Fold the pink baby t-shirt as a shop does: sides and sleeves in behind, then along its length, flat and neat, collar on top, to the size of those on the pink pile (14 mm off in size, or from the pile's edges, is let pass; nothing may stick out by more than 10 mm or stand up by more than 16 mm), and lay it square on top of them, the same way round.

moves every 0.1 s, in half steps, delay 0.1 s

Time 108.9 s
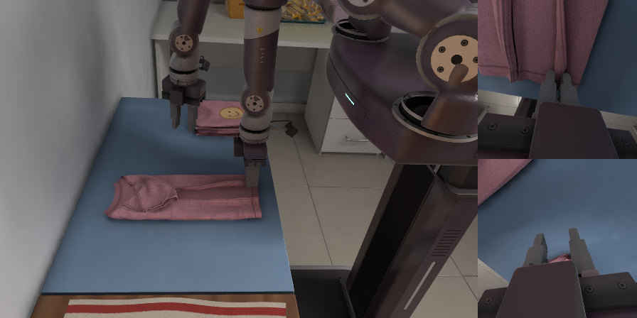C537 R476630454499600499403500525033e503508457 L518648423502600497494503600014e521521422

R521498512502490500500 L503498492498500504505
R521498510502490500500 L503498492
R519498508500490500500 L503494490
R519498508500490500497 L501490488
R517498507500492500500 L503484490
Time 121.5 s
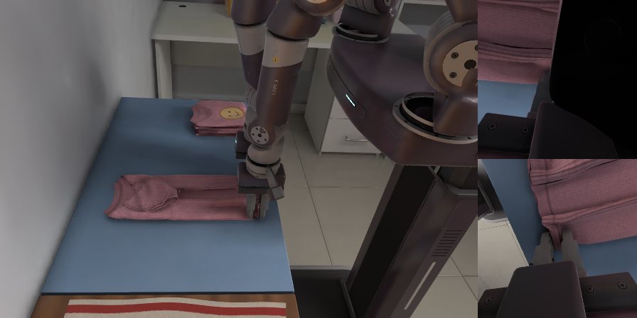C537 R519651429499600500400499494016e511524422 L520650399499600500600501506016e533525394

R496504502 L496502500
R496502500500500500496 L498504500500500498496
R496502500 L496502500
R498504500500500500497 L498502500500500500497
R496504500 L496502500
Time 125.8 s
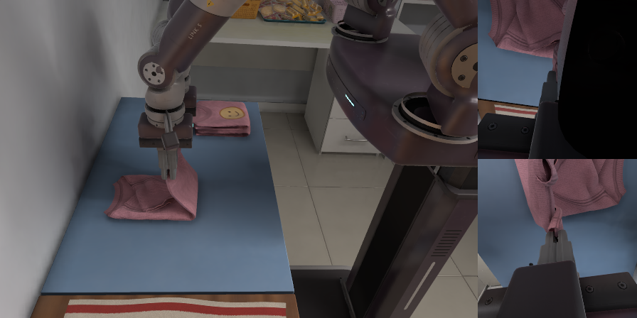C537 R471623424500600500400500494005e507509439 L471622394500600499600500506005e518516386

R466524495 L464524497
R466526497 L466526497
R466528497 L466528497
R468530498 L468530498
R470532498 L470532498
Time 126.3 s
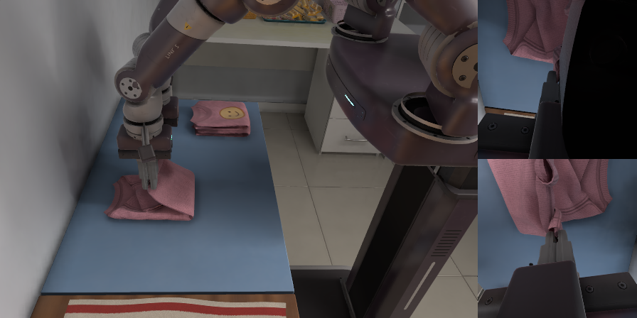C537 R461630423500600500400500494005e503520439 L461630393500600499600500506005e512527385

R472534498 L472532498
R474534498 L474532498
R474532496 L474532498
R476530496 L476532498
R478530498 L478532498
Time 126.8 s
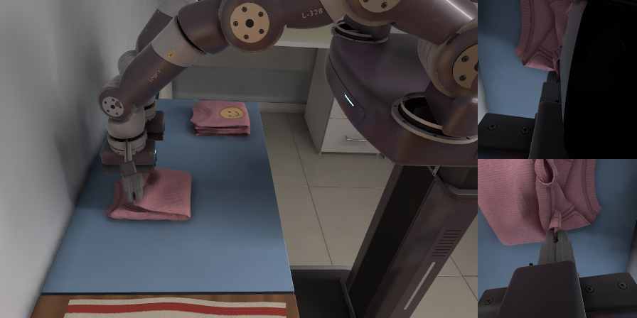C537 R453639423500600500400500494005e501534439 L454638393500600499600500506005e508541385

R482530499 L482530499
R484526499 L484526499
R492516499 L492514499e488516499
Le486498497
L502496500502500500500
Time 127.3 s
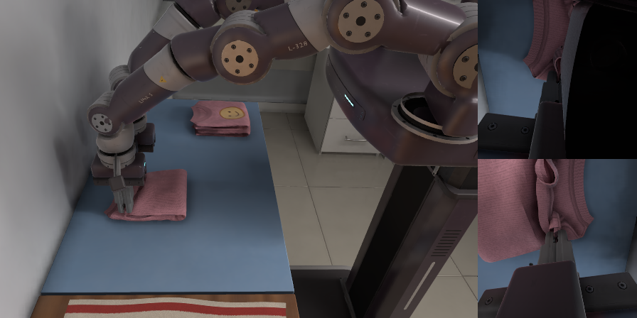C537 R449645422500600500400500494005e500543439 L449645392500600499600500506005e506547385

hold
hold
hold
hold
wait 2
R500498502500500500510 L500498500500500500510
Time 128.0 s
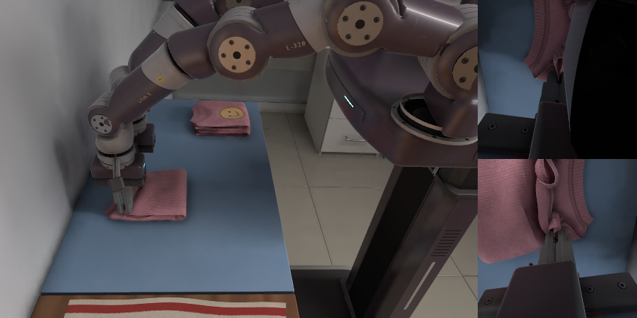C537 R449645422500600500400500494005e500543439 L449645392500600500600500506005e506547384

R496498502 L498498500
R494498500 L496498500
R494498500 L494498500
R494496500 L494496500
R494494500 L494494500
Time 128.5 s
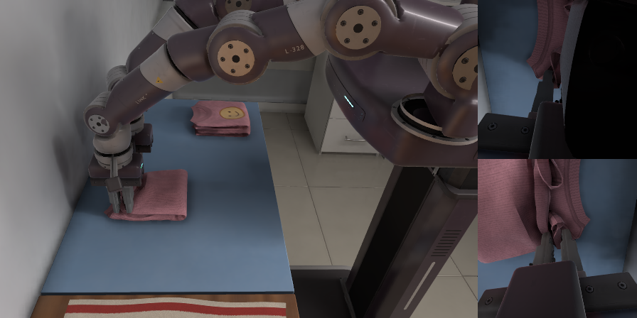C537 R448645422500600500400500494015e500546440 L448645392500600500600500506015e505549384

R494492500 L492492499
R494490500e502510502 L492490499e490496501
R494484500 L494484500e490486501
R498476502 L498476500e492478501
R502468502 L504468500
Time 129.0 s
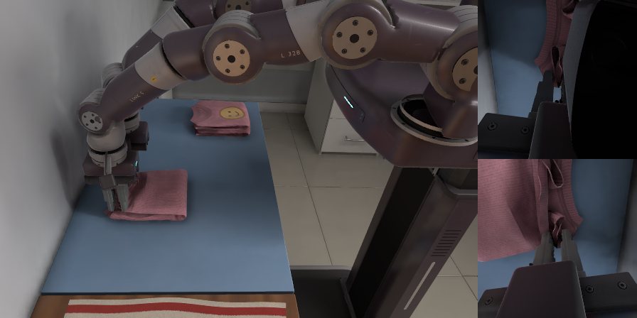C537 R445643422500600500400500494015e500545440 L445642392500600500600500506015e503547384

R510464501 L508464501
R516462501 L516462501
R518462501 L518464501
R514476501 L514476501
hold
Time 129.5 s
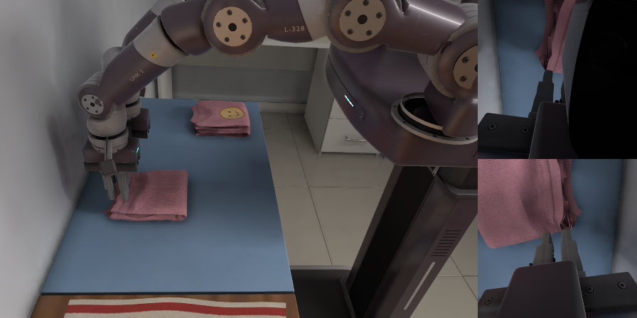C537 R448634422499600500400499494015e501534440 L448634392500600500600500506015e504535385

L504498500
hold
R502500500500500500497 L504496498
R502502500 L511488493500498500500
R498508498 L517480485500496500500
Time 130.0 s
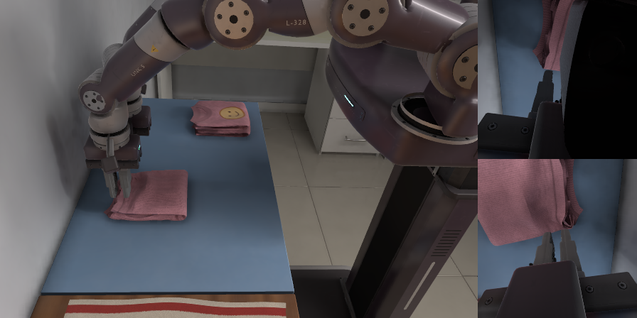C537 R448634422500600500400500494012e500534440 L448633392500600500600500506015e504534384

R496512496 L524474480500494500500
R494516494500500500495 L526472476500494500500
R494518496 L528468474500492500500
R494522496500500500495 L532468474498492500500
R496522498 L536466473498490500500
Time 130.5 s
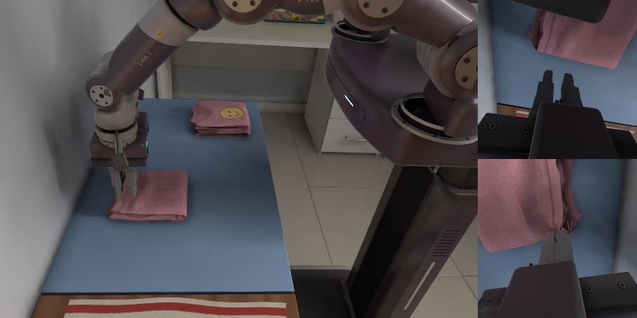C537 R446639421500600501400500494000e500543439 L454627386499600500599501512015e507522381

R498524498 L539464469500490498500
R500524498 L541464467500490498500
R502522498 L543466465500490500500
R502520500 L545466465500488500500
R502520502 L549466466500486498500
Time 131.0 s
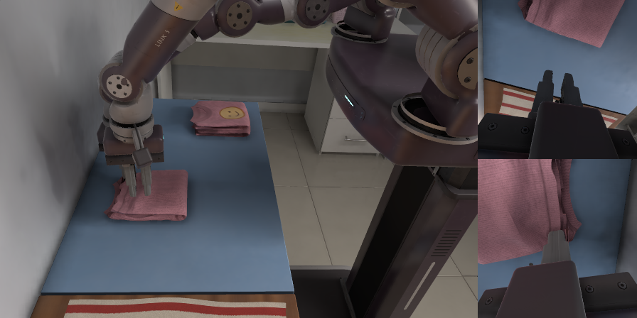C537 R445645420501600501400501494000e501553440 L464618378499600500598501521015e512508376

R502518502 L551466464498486498500
R504512500 L553466462498486498500
R504506500 L555466462500484500500
L559468462500484500500
R504490502 L559468460500484498500
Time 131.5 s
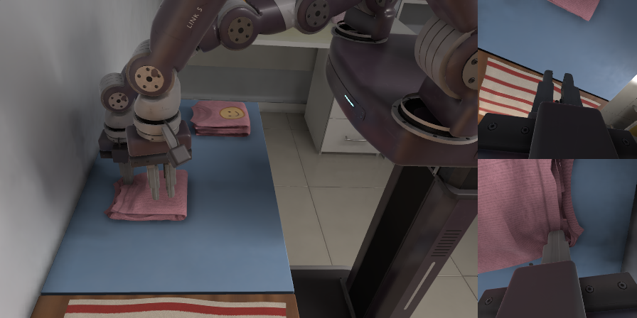C537 R445649420500600501400501494000e502558440 L478610368499600500594501534015e521496370

R504478500498500502510 L561468461498484498500
R506470500500500502507 L561468461498484498500
R508468501500500500507 L563470461500484498500
R510470499 L563470461500484498500
R512474499500500500503 L563472463500484500500
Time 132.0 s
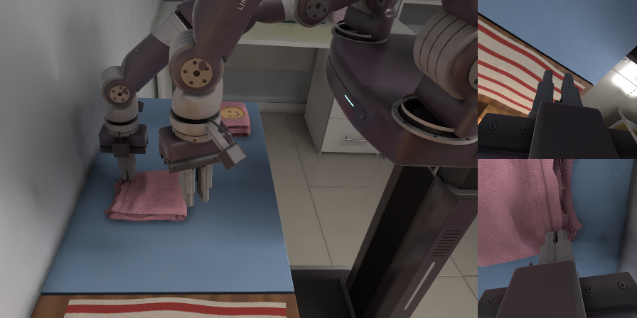C537 R446643420500600500400500494007e501547439 L493603358500600500588500547015e532486364

R516478497 L563472463498484500500
R522482496500500500504 L561474463498484498500
R531486492e504480496 L559476464498484498500e533472483
R537488489500500500504 L559478464500482498500
R543490487 L559478466500482498500
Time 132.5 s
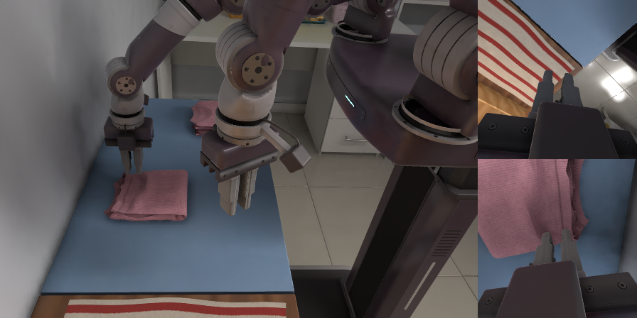C537 R451639418500600500400500494018e502537437 L509596348499600500580501559015e543478359

R545488485500500500504 L559480466500482500500
R551492486 L557480468498482500500
R549492486500500500504 L554482470498482498500
R545496487 L552482472498484498500
R543498489 L550484472500484500500
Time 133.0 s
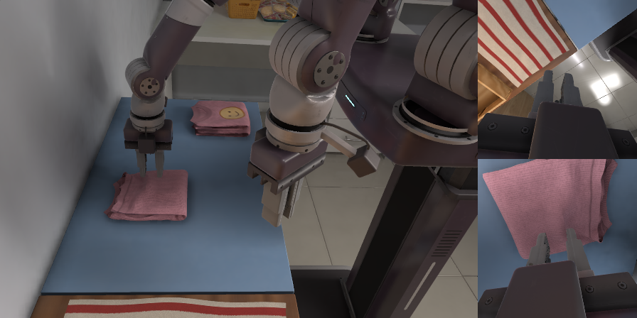C537 R463637414499600500400499494026e505526433 L523592340500600500570500572015e554473357

R539500491 L548484474500484500500
R537500491498498498505 L548486476500486498500
R535502493 L544488477498488498500
R533504495 L542488479498488498500
R529506494500498500500 L538490481498488500500
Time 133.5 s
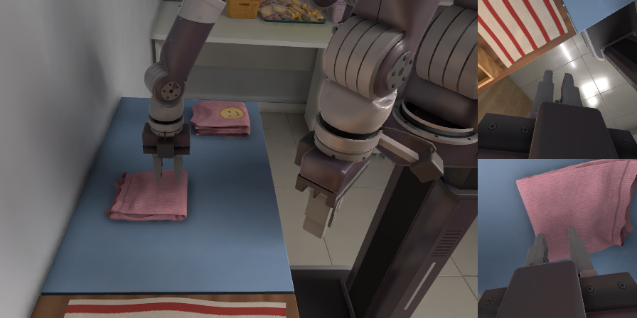C537 R472638411500600500400500493031e507523429 L535589333500600500560500580015e562471356

R526506496500498500503 L535490483500488500500
R524504498 L531492484500490500500
R520504498 L527492488500492498500
L519496493498496498500
hold
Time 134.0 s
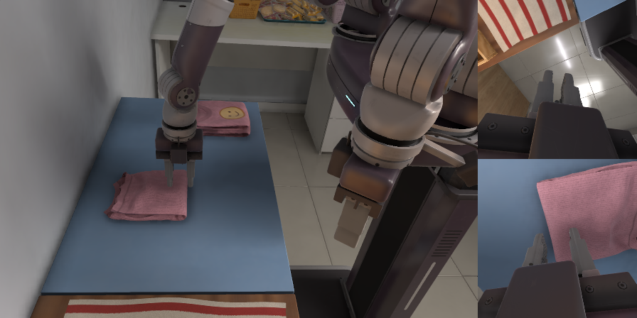C537 R478639410500600500400500492034e509522427 L543587329500600500553500585015e566469356

R502498502 L502498502
L500498502500500500500
L502498502
hold
hold
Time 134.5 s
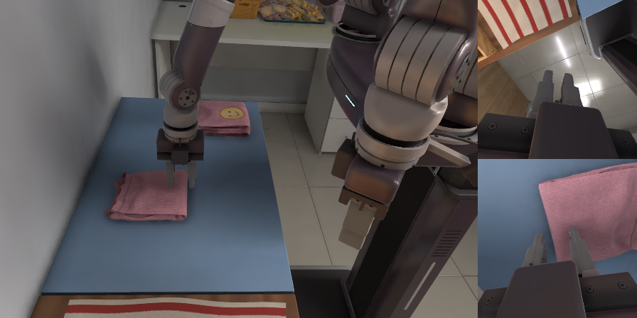C537 R478639410500600500400500492034e509522427 L543587329500600500552500585015e566470356

hold
R502504502
R502510502500500502500
R502514502
R502516502500500504500
R502518502500500504500
